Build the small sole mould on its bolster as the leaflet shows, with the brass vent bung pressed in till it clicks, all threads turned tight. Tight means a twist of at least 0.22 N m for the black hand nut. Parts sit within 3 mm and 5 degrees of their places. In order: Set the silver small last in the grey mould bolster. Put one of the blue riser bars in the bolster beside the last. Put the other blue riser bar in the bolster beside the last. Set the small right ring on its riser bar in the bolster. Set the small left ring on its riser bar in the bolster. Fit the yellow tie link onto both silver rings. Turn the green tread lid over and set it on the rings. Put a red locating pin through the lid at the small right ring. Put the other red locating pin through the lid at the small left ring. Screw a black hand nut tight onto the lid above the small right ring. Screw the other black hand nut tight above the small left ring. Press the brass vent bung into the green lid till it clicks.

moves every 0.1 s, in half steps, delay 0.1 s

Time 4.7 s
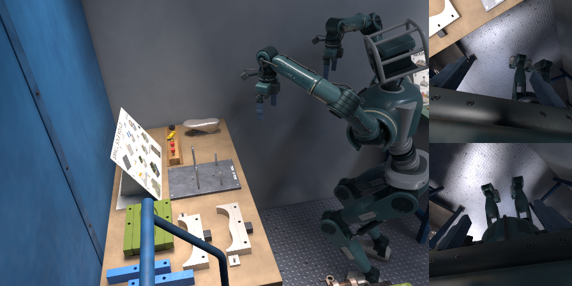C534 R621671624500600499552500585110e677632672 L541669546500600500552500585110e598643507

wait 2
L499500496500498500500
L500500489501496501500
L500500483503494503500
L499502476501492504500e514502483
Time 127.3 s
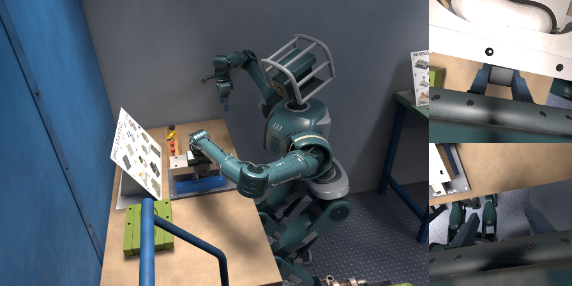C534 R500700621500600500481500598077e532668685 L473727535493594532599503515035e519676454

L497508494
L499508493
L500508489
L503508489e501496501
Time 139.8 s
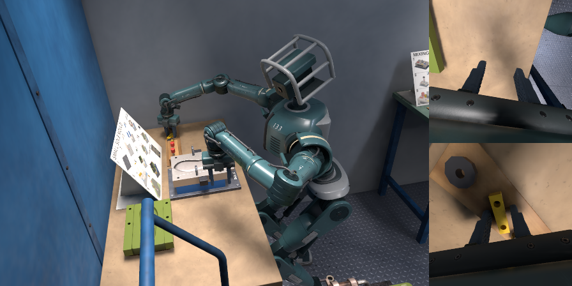C534 R425758654500600501594501465033e499688662 L493711496500600498600500502050e540671441

hold
hold
hold
hold
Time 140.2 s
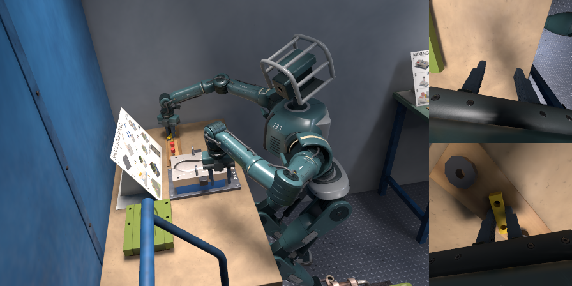C534 R425758654500600501594501465017e499688662 L493711496500600498600500502050e540671441

hold
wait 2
R500484500
R501466499
R503446497
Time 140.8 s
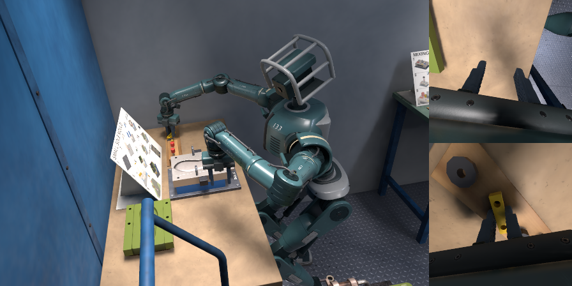C534 R425756654500600501594501465017e499688662 L493711497500600498600500502050e540671441

R510436490500498500500
R531438466500494500500e524454518
R554446438500488500500
R568456421499486499500
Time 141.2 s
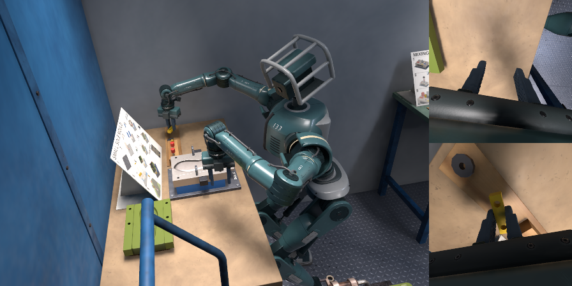C534 R429743649499600501595501468017e502681664 L493711497500600498600500502050e540671441

R574462415499486499500
R576468412500486497500
R579470410500486500500
R579474407500486500500e514470500
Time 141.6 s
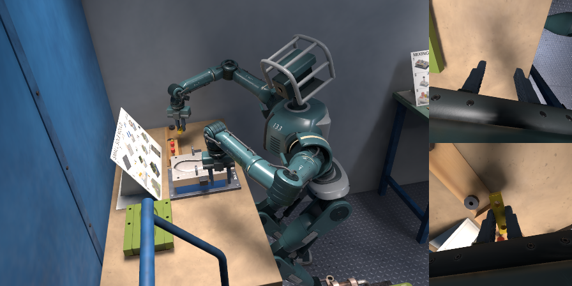C534 R445735630500600501598500479017e509673669 L493711496500600498600500502050e540671441

R578476408499486499500
R578480408499486499500
R579484407499488499500
R579486407499488499500
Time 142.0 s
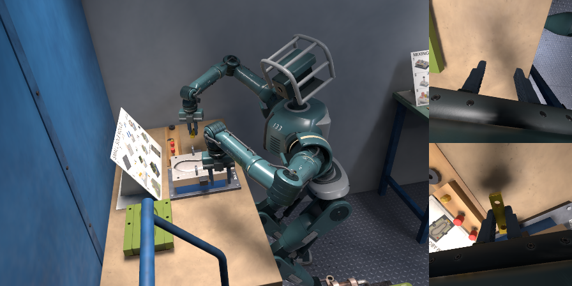C534 R462730611499600500599501489017e511668669 L493711497500600498600500502050e540671441

R578486405500486500500e487468462
R579490407500486500500e485464453
R579492407499486499500e482468445
R579496407499486499500e480472438
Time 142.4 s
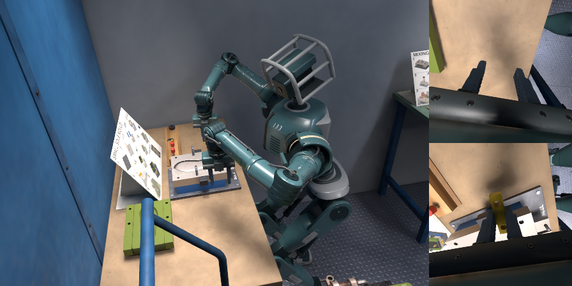C534 R480728591499600501600501498017e508661661 L493711496500600498600500502050e540671441

R579500407499484499500e477474429
R578504408499482499500e477476424
R572510417499484499500e480480421
R551524441500488500500
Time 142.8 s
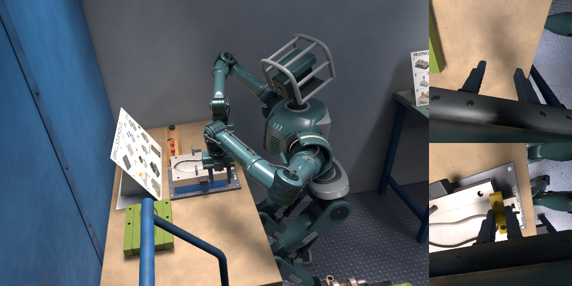C534 R497728571500600500599500511017e504655646 L493711496500600498600500502050e540671441

R528536466499492499500
R510526487
hold
R499500499
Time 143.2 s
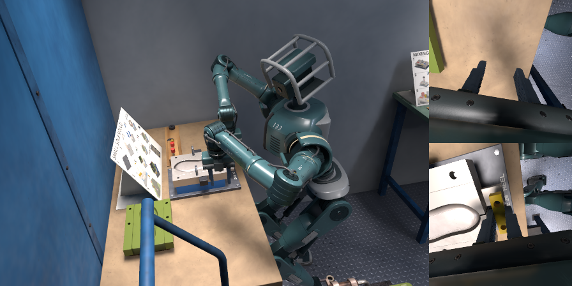C534 R502733565500600500599500515017e501655636 L493711497500600498600500502050e540671441

hold
hold
R500502500
R500506497
R500510497
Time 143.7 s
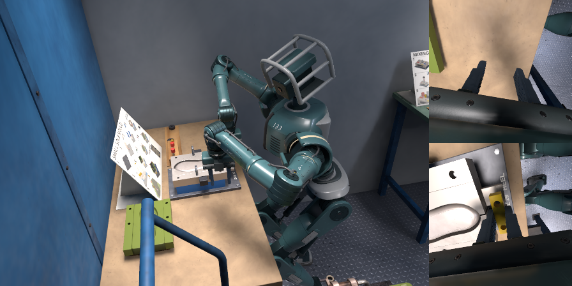C534 R502734564500600500599500515017e500655636 L493711496500600498600500502050e540671441

R499510499
R500510500
R500510500
R500510500
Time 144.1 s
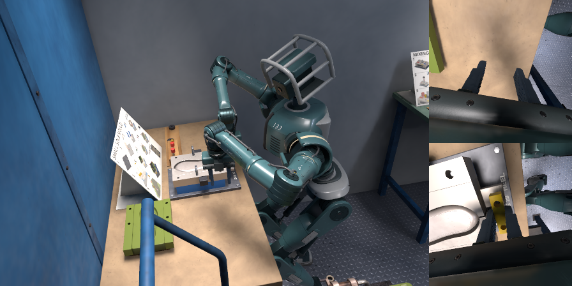C534 R502736564500600500599500515017e500656635 L493711496500600498600500502050e540671441

R500508500
R500508500
R500510500
R500510500
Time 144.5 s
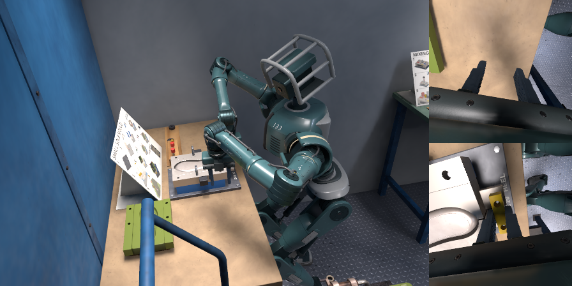C534 R502738564500600500599500515017e499657635 L493711496500600498600500502050e540671441

R500510500
R500510500
R500508500
R500504500
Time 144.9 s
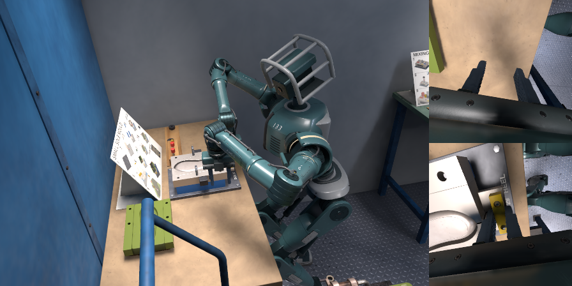C534 R502741564500600500599500515017e498658634 L493711496500600498600500502050e540671441

hold
hold
R500500500500500500510
R500500500500500500509
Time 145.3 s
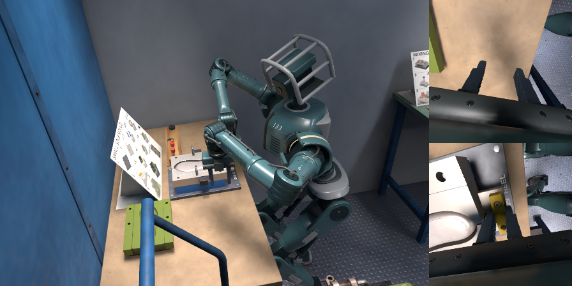C534 R502741564500600500599500515017e498658634 L493711496500600498600500502050e540671441

hold
hold
R500498500 L497500500500500503504
R501484499 L480498497499498518500
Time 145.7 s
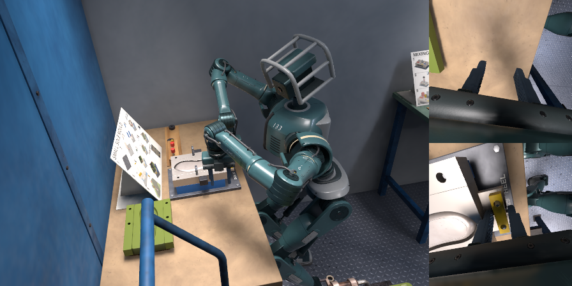C534 R502741564500600500599500515026e498658634 L493711496500600498600500502050e540671441

R500464500 L463496494497498537509
R497440508500502500500 L446496491497496551500
R491422520500506500500e531470534 L434500490499496561506
R479412541500512500500 L428508487499496564500
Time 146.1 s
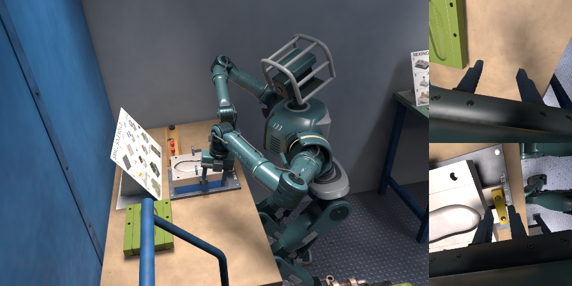C534 R502732565500600500599500514026e500656637 L484710495471596496596529504063e543673438

R467410561500518500500 L425514484496496564505
R462416575500522500500 L424520486496494564500
R459424581500522500500 L424526486496494564506
R457438582503520500500 L431532484496496561500e504534493
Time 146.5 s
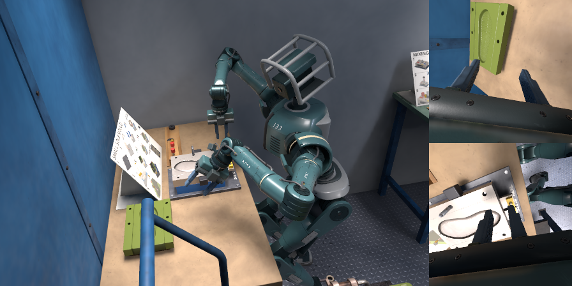C534 R495713579500600499600500500026e509652651 L467714492430571493571570505074e548680434

R456448583503520500500 L438536486494496557500e496538493
R457458582500520500500 L445540487493496555500e482544501
R459466578500520500500e530510541 L452546489493496552500
R460474573503520500500 L456550490494496551500
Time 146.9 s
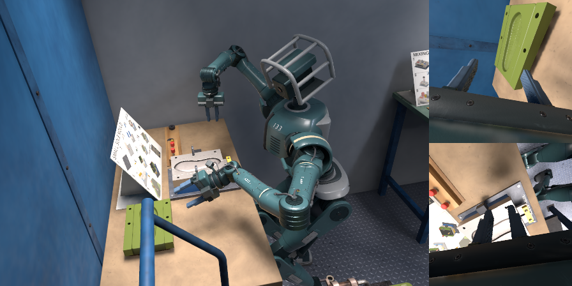C534 R485702597500600499599500485026e517654664 L454721489407536488536593503076e547689433

R466482562503520500500 L465550490494496548503
R474494548500518500500 L475544494494498540500
R486498525500510500500 L487522499497500523500
R496500507 L497504500499500507500
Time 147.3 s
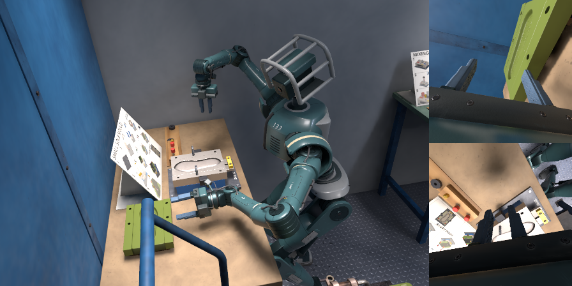C534 R479699609500600499596500472026e521657670 L448731488401505486505600500079e539699436

hold
hold
hold
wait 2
L499518499
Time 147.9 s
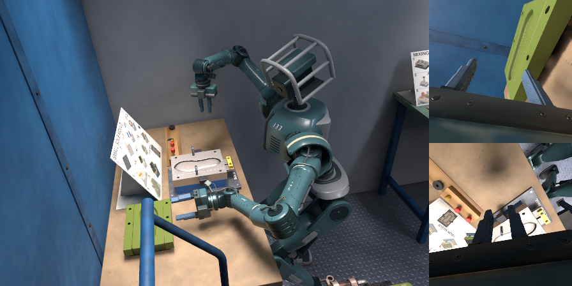C534 R479699609500600500596500472026e521657670 L448731488401504486504600500079e538700436

L497538497
R500500500 L497548497
L496544499
L489534497499500501500
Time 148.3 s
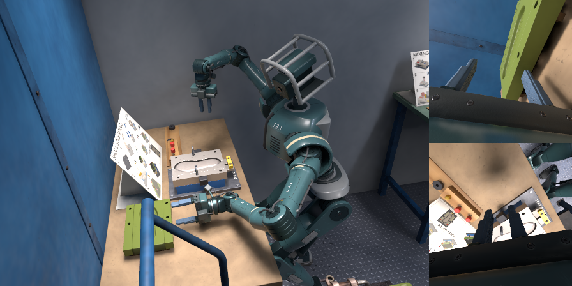C534 R479699609500600500596500472026e521657670 L447737488401504486504600500079e537703437

L480522497
L473512496
L469504494
L467500496e482492510
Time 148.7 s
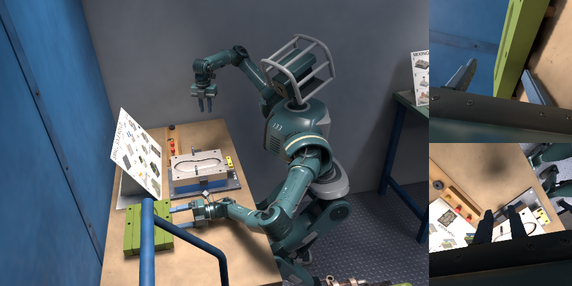C534 R479699609500600500596500472026e521657670 L443743487401503486503600499079e534706439

L467500496
L467500496
L467500496
L469500494
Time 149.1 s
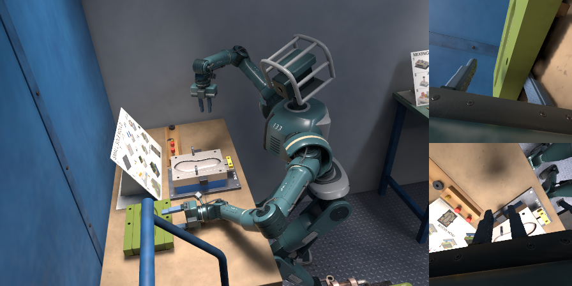C534 R479699609500600500596500472026e521657670 L436743486401503486503600499079e530705441

L470500496501500499485
L480500497
L493502499501500496473
L496494499501500496500
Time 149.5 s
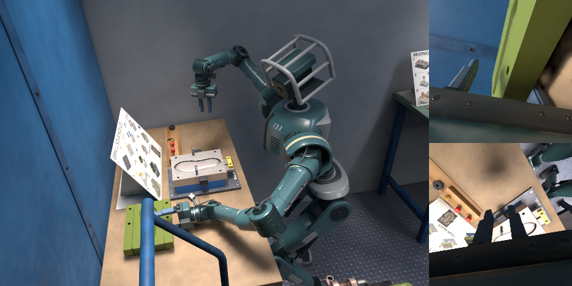C534 R479699609500600500596500472026e521657670 L430744485401505486505600500069e528705443

L496488499501500496476
L496488499501498496500
L496490499500498494479
L497492500500500494500
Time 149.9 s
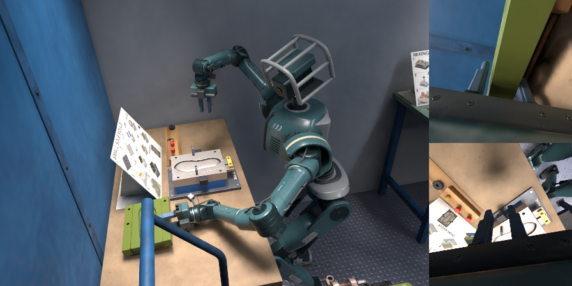C534 R478699609500600500596500472026e521657670 L430745485401509486509600501038e528705443

L497492500501500496490
L500494500501500499490
L500494500500500500490
hold
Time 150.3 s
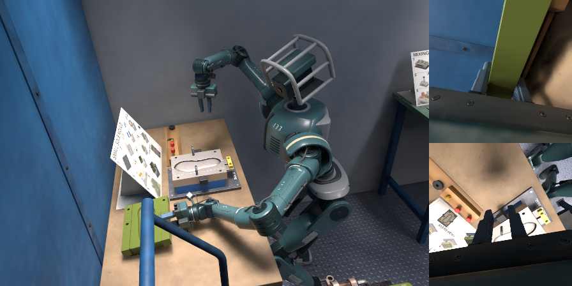C534 R478699609500600500596500472026e521657670 L429745485402512485512599501032e528704443

hold
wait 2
L500480500501500504500
L500464500500500508500
L499444501501500513500e504482496
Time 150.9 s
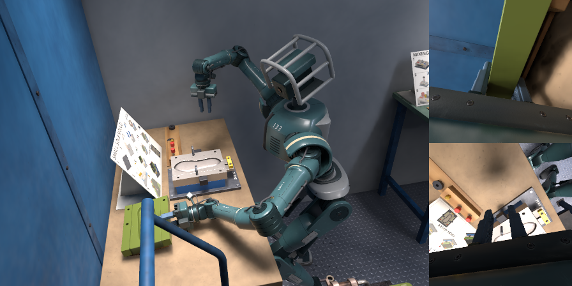C534 R478699609500600500596500472026e521657670 L429745485402512485512599501032e528704443

L499426501
L500406503501496510500
L503390503504492496500
L507396504507488482500
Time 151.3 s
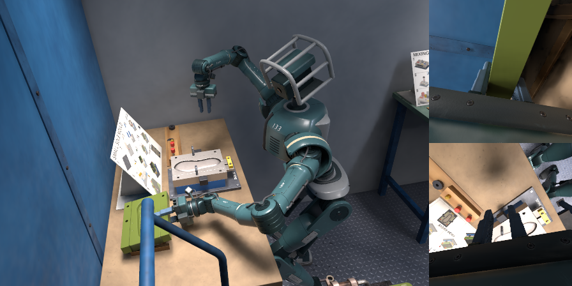C534 R478699609500600500596500472026e521657670 L430737485403518485518598502032e530698441

L510402507509486475500
L516408510513486470500e493440516
L517412511514486469500e491442520
L517416511514486472500e489450523
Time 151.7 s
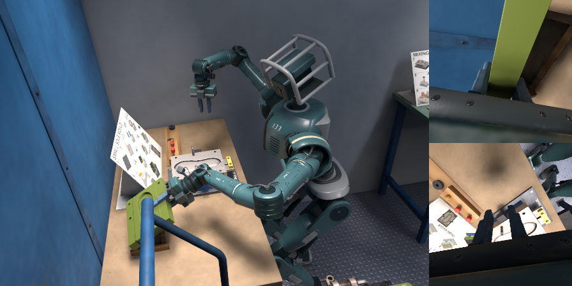C534 R478699609500600500596500472026e521657670 L433724485417551477550586512032e530684443

L518428513516486470500e486456525
L518434513517486469500e483460528
L520438514517486469500e480466531
L518442516518484467500e479472532
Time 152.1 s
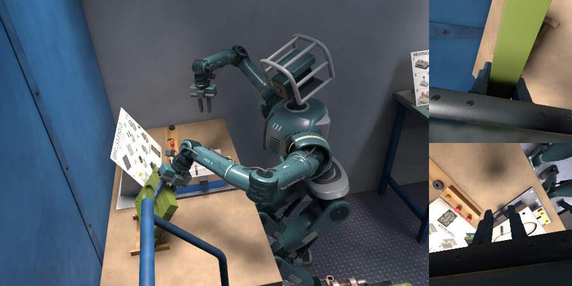C534 R478699609500600500596500472026e521657670 L438714487444580477575560528032e525674449

L520446517523484466500e477476534
L520450517526486466500e477482534
L520454520526486466500e477484537
L517450523524482468500e476488541
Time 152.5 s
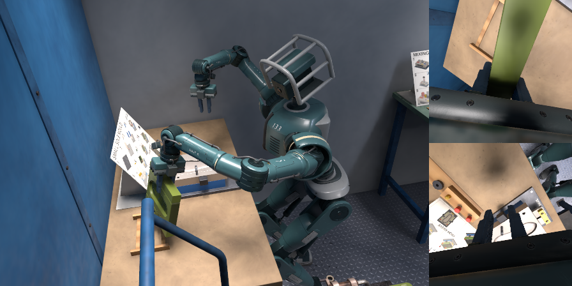C534 R478699609500600500596500472026e521657670 L443708489477596487585526545032e519670457

L516438530521476473500e477484545
L511414540514468486500e487470547
L507390550507462499500e493444561
L504382558503456506500e498438569
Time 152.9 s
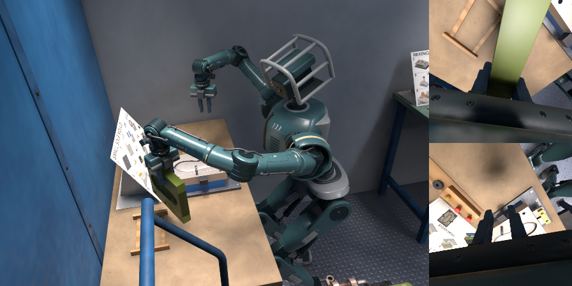C534 R478699609500600500596500472026e521657670 L446700495501600500578499563032e512668468

L506388565500452506500e497446576
L508400565501448504500e496454578
L510414564501448504500e497460576
L514434559506450503500e501472558
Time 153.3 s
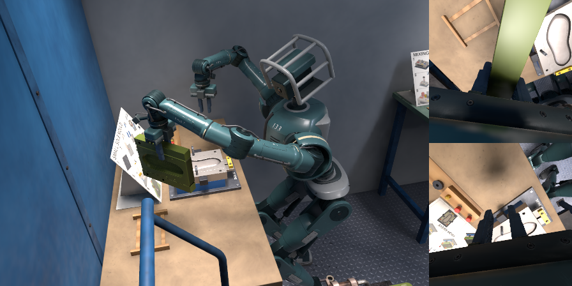C534 R478699609500600500596500472026e521657670 L446681508500600500550500587032e511657483

L518454558514456500500e504482530
L521472555533470496500e503498492
L523484554548484494500e503512458
L524494550554490494500e507536422
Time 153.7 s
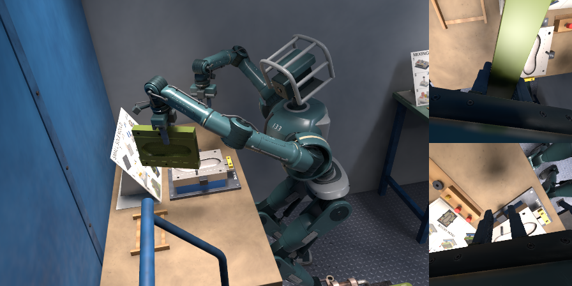C534 R478699609500600500596500472026e521657670 L449675521502599512518488598032e510655489

L528500548555490496500e511546412
L532504547558490496500e520552410
L537508545559492497500e524558411
L537508542561492499500e530566411
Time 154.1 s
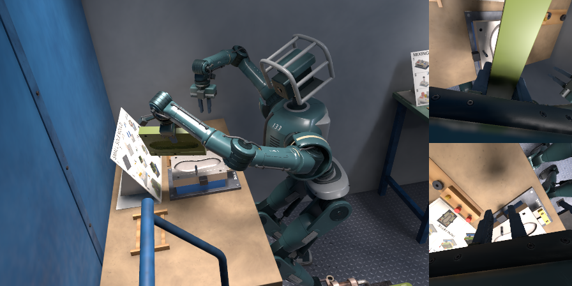C534 R478699609500600500596500472026e521657670 L454680532504587549508451587032e512665471

L537512540562490500500e531578415
L537516537564490501500e537586421
R504498499501498501500 L538520535565490503500e544586428
R511494489501482501500 L535520533565488506500
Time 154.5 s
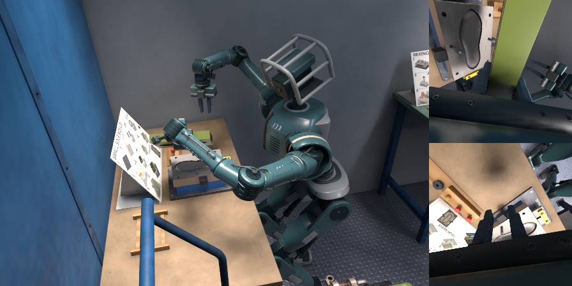C534 R478699609500600500596500472026e521657670 L461689541500562579501421562033e517681454

R520488475500462500500 L532522530565488506500e541608451
R526486463500448500500e492490483 L530524524565488509500e540622466
R530486456500442500503e489486480 L527528521564490510500e538626482
R534486449500438500500e484486476 L521526518557490509500e535622499
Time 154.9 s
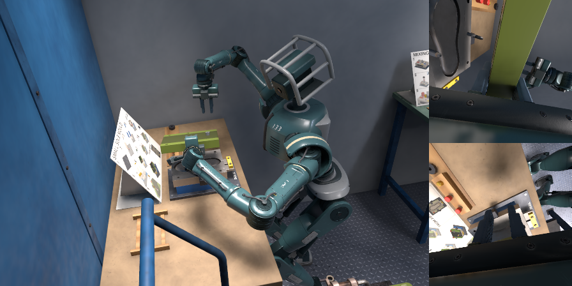C534 R481697604500600500600500496026e519656668 L468700548492525596499403525033e526702444

R534490446500438500500e480490472 L517530514544492507500e533620513
R534494443500438500500e479490467 L510530507528496506500e525598520
R535496442500438500500e479490465 L506522503e517574520
R535496442500440500500e479492462 L506502503514500506500e510548516
